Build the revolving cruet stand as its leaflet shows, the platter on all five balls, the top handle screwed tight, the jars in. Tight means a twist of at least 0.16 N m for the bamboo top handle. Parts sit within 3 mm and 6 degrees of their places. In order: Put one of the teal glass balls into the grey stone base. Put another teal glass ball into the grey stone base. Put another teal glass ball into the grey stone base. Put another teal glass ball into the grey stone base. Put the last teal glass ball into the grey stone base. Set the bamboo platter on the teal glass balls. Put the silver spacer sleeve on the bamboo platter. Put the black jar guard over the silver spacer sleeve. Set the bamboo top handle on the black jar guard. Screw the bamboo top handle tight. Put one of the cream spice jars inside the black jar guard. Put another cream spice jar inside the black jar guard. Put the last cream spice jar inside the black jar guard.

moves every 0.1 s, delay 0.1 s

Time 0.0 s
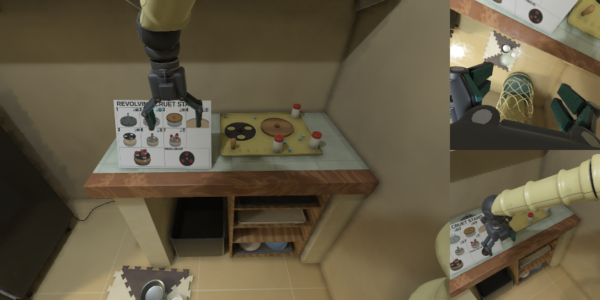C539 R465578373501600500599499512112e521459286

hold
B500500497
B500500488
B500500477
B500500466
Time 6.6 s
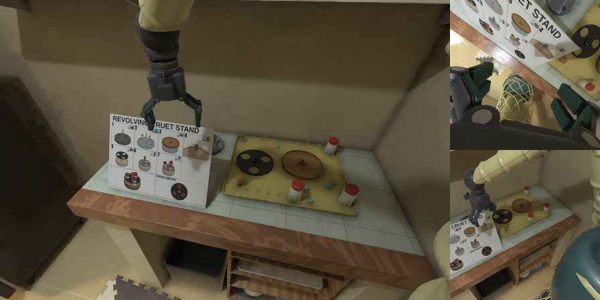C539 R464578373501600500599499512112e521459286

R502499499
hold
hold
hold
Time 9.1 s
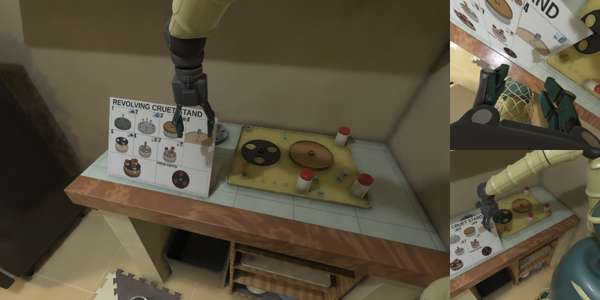C539 R483583373500600500600500501057e534457287

R550514499500511499469
R552514499500511500500
R552514499500511500500
R551515499500511499500
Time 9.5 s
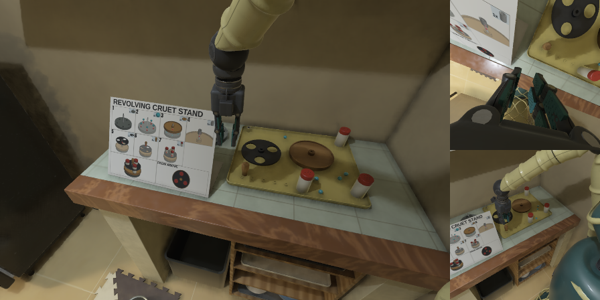C539 R506589372500600499599500484026e543455286

R551515500500511499500
R551514500500511499500
R551514499500511500500
R551514499500511500500
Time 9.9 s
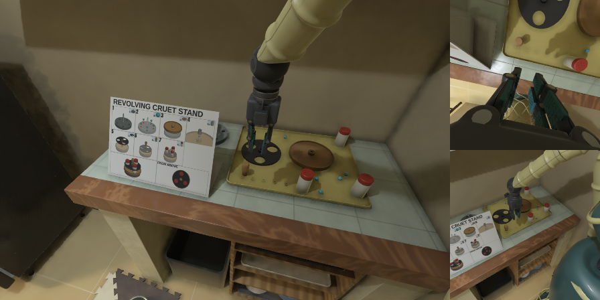C539 R526595372500600499595500469026e549455287

R551514500500511499500e509501505
R551515500500511499500e508502506
R550515499500511499500e512503507
R552514500500511499500e516504508
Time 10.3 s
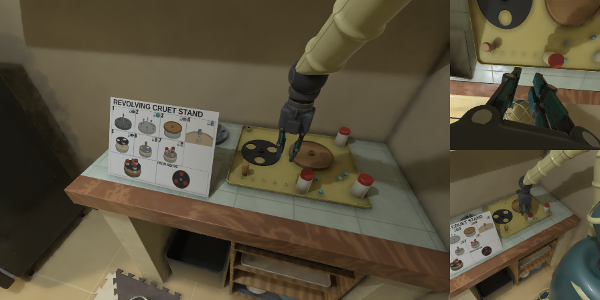C539 R549602372499600499588501453026e556456289

R552513500500511499500e518505509
R551514500500511499500
R550515500500511499500
R548519500500510499500
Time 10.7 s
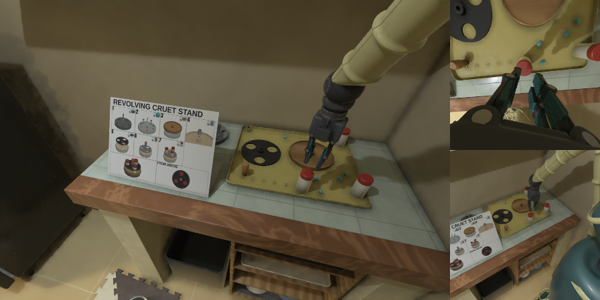C539 R572608371499600499579501439026e566458293

R543525501501510499500
R528536501500511499500
R511544501500510499500
R501542501500509498500
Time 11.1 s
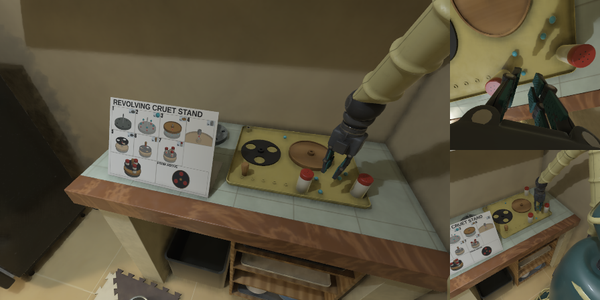C539 R588624371499600499567500426026e574466306

R499534500501507499500
R499525500501505500500
R500518500500503500500
R499510500
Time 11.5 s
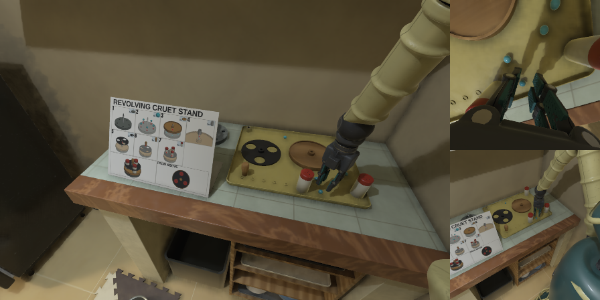C539 R588636371499600500561500420026e574472315

hold
hold
hold
R501506501
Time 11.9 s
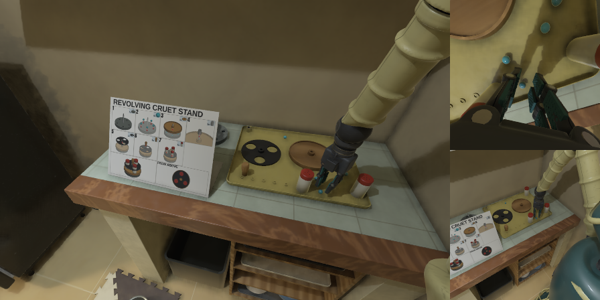C539 R588637371500600500560500420026e574473317

R502513502
R501513502
R500509501
R499504499
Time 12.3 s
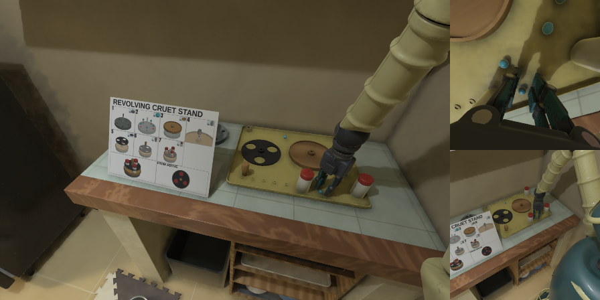C539 R588642372500600499560500420026e574476320

R500501499
hold
R500500500501500500486
hold
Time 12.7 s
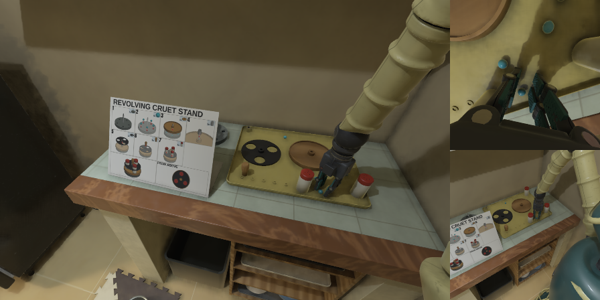C539 R588643372500600500560500420024e575477321

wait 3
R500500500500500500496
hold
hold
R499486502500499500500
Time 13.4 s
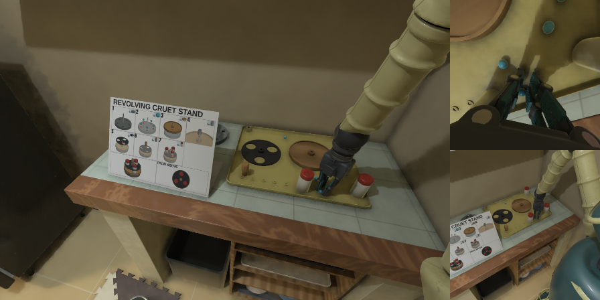C539 R588643372500600500560501420015e575477321

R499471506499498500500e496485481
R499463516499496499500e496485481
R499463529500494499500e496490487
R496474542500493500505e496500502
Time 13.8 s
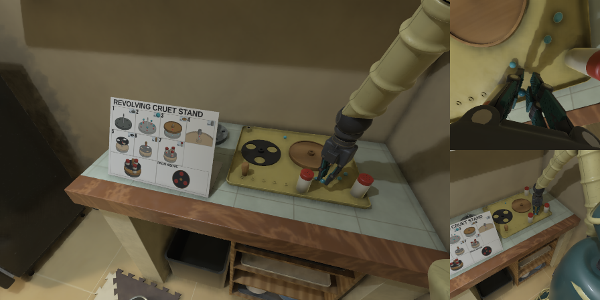C539 R588628379500600500565500424016e574471314

R493487550500493500500
R487496552500493500500
R482500551500493500500
R476501549501493500500
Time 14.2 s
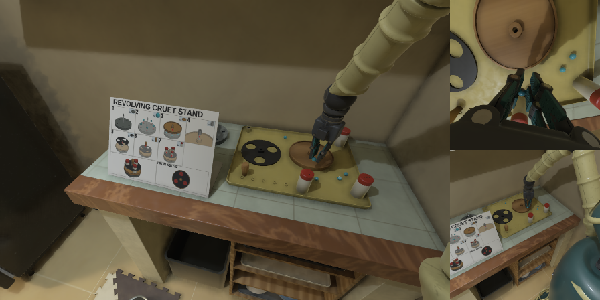C539 R583625401500600499573499431015e570477323

R471502546501493501500
R466503541501493501500
R462502538501493500500
R459502535501493500500
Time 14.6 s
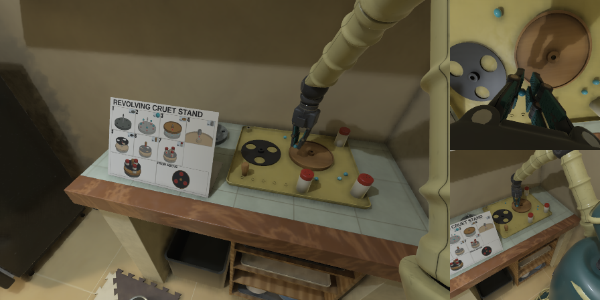C539 R568626421500600499580499440015e563486333

R456502532501493500500
R454502530501493500500
R453502527500493500500
R451502526500493501500
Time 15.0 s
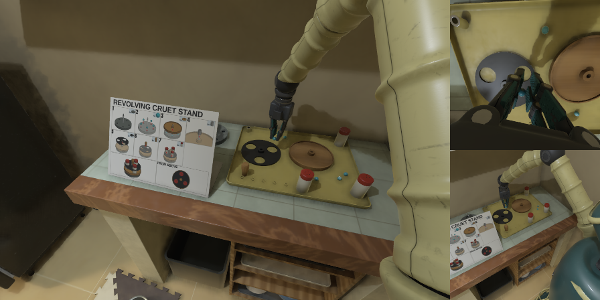C539 R551627433500600499585499448015e555491340

R452502525501493501500e481518514
R453502524501493501500e480519513
R453502524501493500500e478521513
R452502525500493500500e477523514
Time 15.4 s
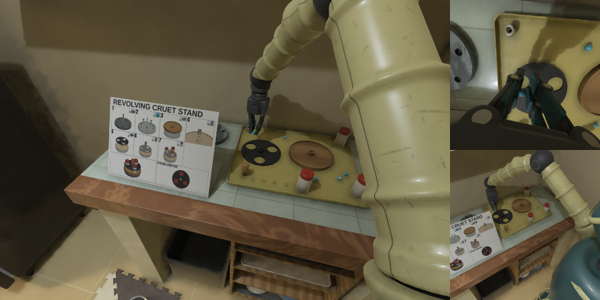C539 R527628446500600499591499459015e542502348

R453502526500493500500
R456502527501493501500
R459503528501493501500
R466504526501494500500
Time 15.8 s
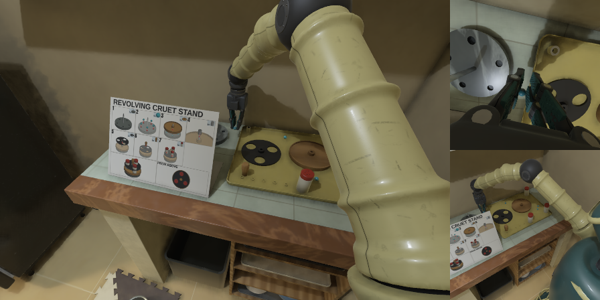C539 R509629456500600499595499468015e534512353

R474506522501496500500
R483508515501497500500
R491510509
R496507504500499501500
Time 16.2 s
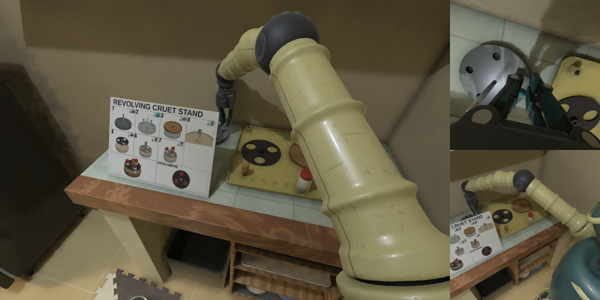C539 R499633465501600499596499474015e527526359

hold
hold
hold
hold
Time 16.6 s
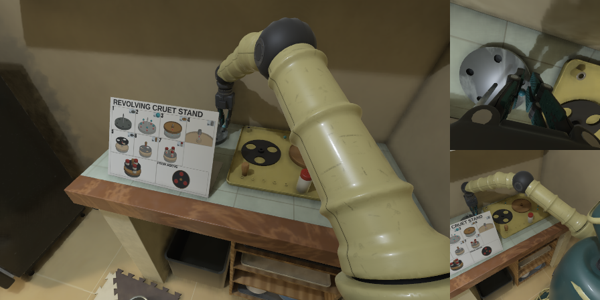C539 R498634465500600499597500474015e527527360

R499507503
R498514504501500499500
R498517503
R499513501
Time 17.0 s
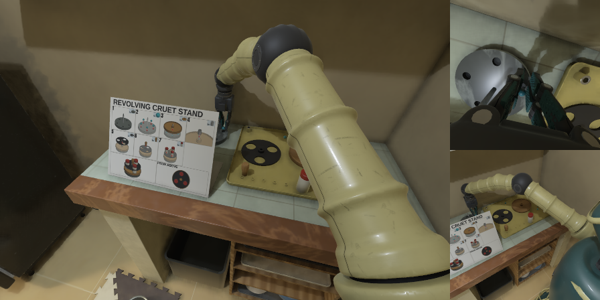C539 R498639466501600499597499474015e526531361

R500507500
hold
R500499500
hold
hold
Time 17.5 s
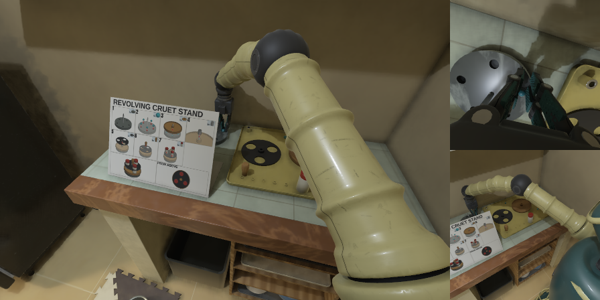C539 R498640467501600500597499474015e526532361

hold
R500500500500500500514
R500499500500500500511
hold
hold
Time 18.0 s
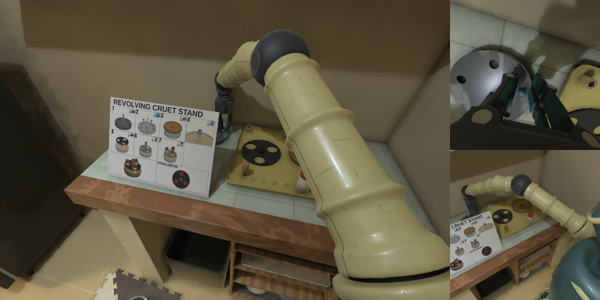C539 R498640467500600500597499474026e526532361

R501491499
R504476499
R514468497500500500506
R529472493
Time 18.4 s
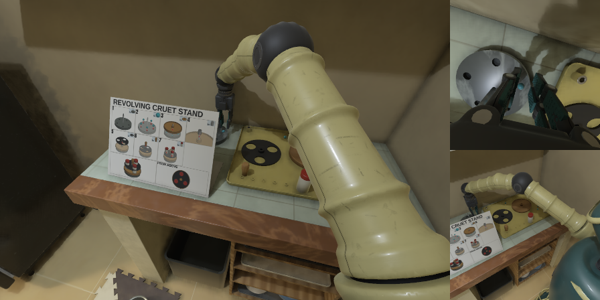C539 R499634467500600500597500474026e527529360

R541484491
R548495490
R549502490
R550504490
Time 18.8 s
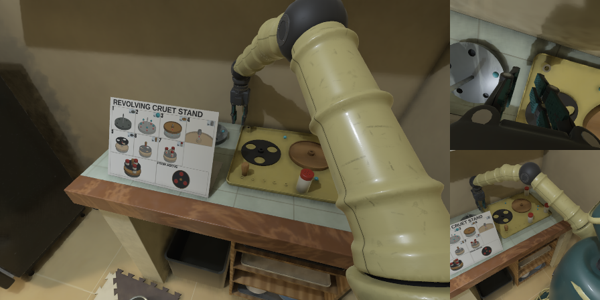C539 R521628462500600500597500474032e540516356

R550504490
R550504490
R550503490500500500500
R549503490
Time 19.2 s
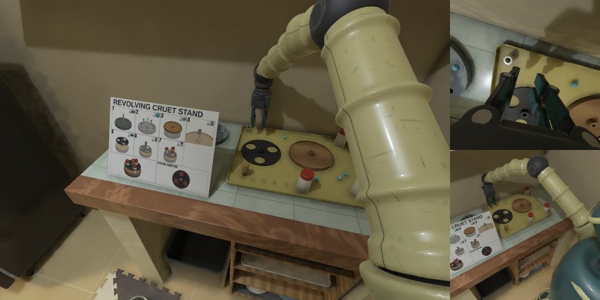C539 R541630458500600500597500474032e550512355

R548504490
R546504491e531496495
R541505492
R535506492
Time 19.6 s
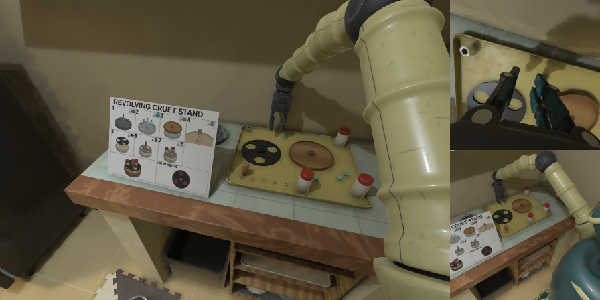C539 R562632454500600500597500474032e564509352

R525508494
R515509497
R507508498
R502504499
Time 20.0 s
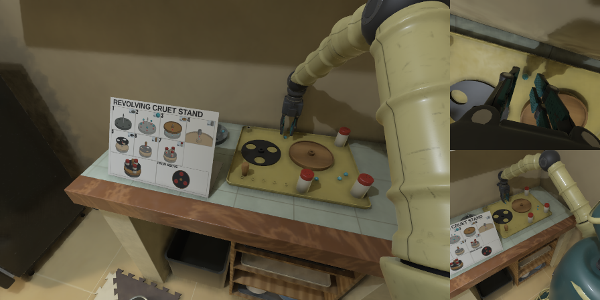C539 R572636452500600500597500474032e571510352

hold
hold
hold
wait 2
R499499500
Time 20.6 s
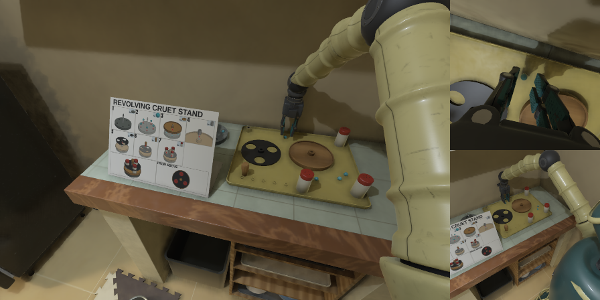C539 R572636452500600500597500474032e571511352

hold
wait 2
R498508500
R498515500
R498517500
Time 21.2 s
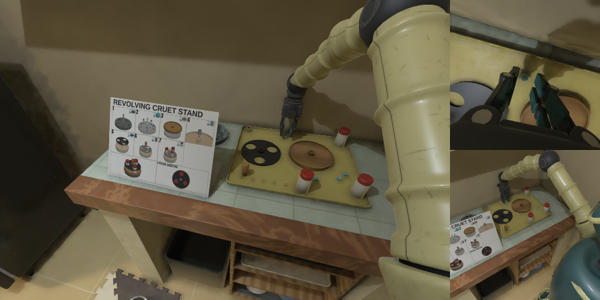C539 R571640452500600499597500474032e571513353

R499512500
hold
R500501499
R500500500500500500478
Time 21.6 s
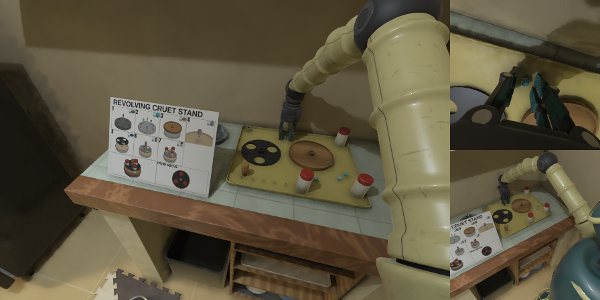C539 R571643452500600500597500474032e571514354

hold
hold
R499499499500500500497
hold
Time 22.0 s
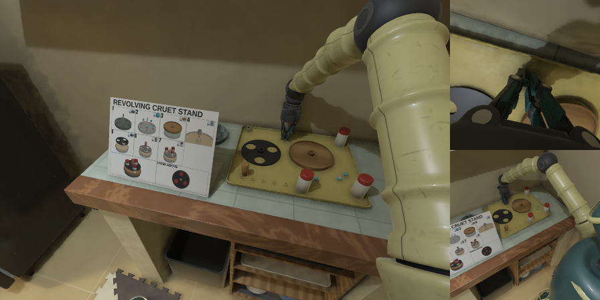C539 R571643452500600499597500474012e571514354

hold
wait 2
R492489499
R481479499500499500500
R465479497501498500500
